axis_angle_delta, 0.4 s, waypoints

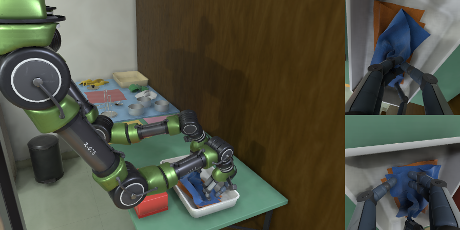R 620 -103 828, -21 17 -96, -98 -1 21, 23, tips 0 -21 145, 12 19 147, -12 19 146. L 619 20 869, -4 -8 -100, 96 28 -6, 0, tips 0 4 145, 12 -7 148, -12 -2 146. Base. Camera 125 -785 1523, 38 83 -40, 91 -40 3

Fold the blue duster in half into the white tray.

right position: 0.0 0.0 0.0; rotation: -0.18 0.96 -0.19 0.1; gripper: 2.4; thumb: 0.0 -0.1 0.1; index: 0.0 0.0 0.0; middle: 0.0 0.0 0.0
left position: -1.6 1.3 1.5; rotation: 0.06 -0.03 1.00 11.5; gripper: 0.0; thumb: 0.0 -1.7 -0.9; index: 0.0 1.6 -0.8; middle: 0.0 1.0 -0.5
base: 0.0 0.0 0.0
